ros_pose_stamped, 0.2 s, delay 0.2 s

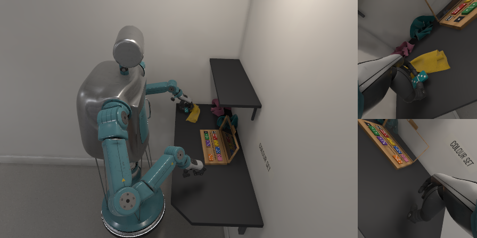R 402 -216 73, 0 0 -100, 97 25 0, 23, tips 16 21 106, 16 73 108, 6 44 74. L 369 398 31, 0 0 -100, -99 -12 0, 11, tips 17 -28 107, 18 -64 108, 7 -44 65. Base. Camera 322 -902 961, 0 79 -61, 100 2 3
right_pose: {position: {x: 0.4017, y: -0.2163, z: 0.0728}, orientation: {x: -0.611, y: -0.792, z: 0.002, w: 0.002}}
right_gripper: {position: 0.0226}
right_thumb: {thumb_x: 0.0162, thumb_y: 0.0207, thumb_z: 0.1062}
right_index: {index_x: 0.0164, index_y: 0.0732, index_z: 0.1078}
right_middle: {middle_x: 0.0064, middle_y: 0.0435, middle_z: 0.0742}
left_pose: {position: {x: 0.3691, y: 0.3981, z: 0.0310}, orientation: {x: -0.749, y: 0.662, z: 0.000, w: 0.001}}
left_gripper: {position: 0.0110}
left_thumb: {thumb_x: 0.0174, thumb_y: -0.0281, thumb_z: 0.1067}
left_index: {index_x: 0.0180, index_y: -0.0638, index_z: 0.1083}
left_middle: {middle_x: 0.0067, middle_y: -0.0443, middle_z: 0.0653}
base: {forward: 0.0000, left: 0.0000, turn_left: 0.000}

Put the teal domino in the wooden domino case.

right_pose: {position: {x: 0.4018, y: -0.2163, z: 0.0728}, orientation: {x: -0.610, y: -0.792, z: 0.001, w: 0.002}}
right_gripper: {position: 0.0228}
right_thumb: {thumb_x: 0.0161, thumb_y: 0.0205, thumb_z: 0.1062}
right_index: {index_x: 0.0159, index_y: 0.0732, index_z: 0.1077}
right_middle: {middle_x: 0.0064, middle_y: 0.0435, middle_z: 0.0743}
left_pose: {position: {x: 0.3844, y: 0.3444, z: 0.0422}, orientation: {x: -0.749, y: 0.662, z: 0.000, w: 0.000}}
left_gripper: {position: 0.0000}
left_thumb: {thumb_x: 0.0172, thumb_y: -0.0294, thumb_z: 0.1052}
left_index: {index_x: 0.0187, index_y: -0.0593, index_z: 0.1066}
left_middle: {middle_x: 0.0067, middle_y: -0.0443, middle_z: 0.0652}
